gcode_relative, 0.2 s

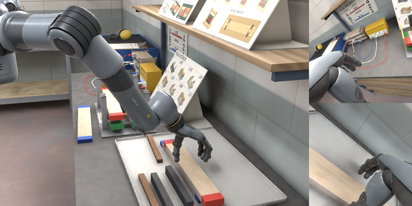R 445 -585 77, 0 0 -100, 86 -51 0, 69, tips 17 4 124, 27 89 125, 6 90 125, -16 90 121. L 481 397 337, 0 0 -100, -100 0 0, 96, tips 17 13 122, 29 -106 123, 6 -107 125, -18 -107 121. Camera -331 -1139 625, 69 63 -36, 67 -74 0

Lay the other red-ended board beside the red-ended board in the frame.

T1 G91 G1 X0.1 Y-0.2 Z-6.0 A0.0 B0.0 C0.0 S67.3
T1 M100 (thumb) 0.1 1.5 0.0
T1 M100 (index) -0.3 -1.8 0.0
T1 M100 (middle) 0.0 -2.8 0.0
T1 M100 (ring) 0.2 -1.8 0.0
